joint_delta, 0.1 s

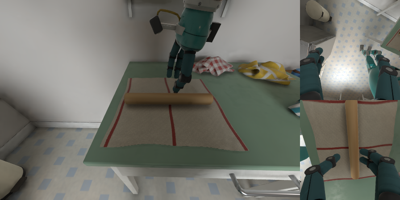R joints 79 66 -77 122 80 -74 95, 397 -173 910, 12 7 -99, 93 -35 9, 48, tips 0 -33 145, 12 32 146, -12 32 146. L joints -15 142 21 76 -41 92 -87, 401 441 1219, 0 0 -100, 1 -100 0, 126, tips 0 75 145, 12 -74 147, -12 -74 147. Torso joints 487. Base. Head -19 41. Camera 188 -27 1051, 71 -24 -66, -32 -95 0

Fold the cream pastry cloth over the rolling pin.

R499502500500500502499503t500499500i500502500m500502500 L501501500502500500502500 B498499482
